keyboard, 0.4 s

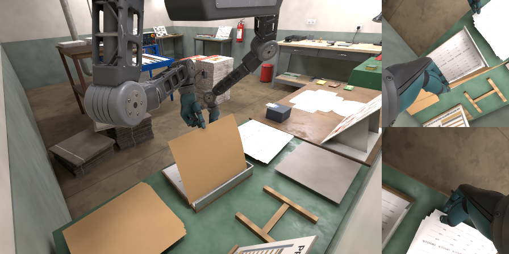R 148 608 920, 51 57 -64, -27 82 51, 4, tips 15 33 124, 16 60 126, 6 44 74, -10 40 66. L 27 382 638, 47 56 -68, 39 -83 -41, 0, tips 15 -40 125, 16 -54 126, 6 -44 66, -10 -41 59. Base. Camera 1465, -2 51 86, 100 4 0

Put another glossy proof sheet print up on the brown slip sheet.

R> x4 thumb 0 3 0 index 0 -5 0 L> d5 f22 w24
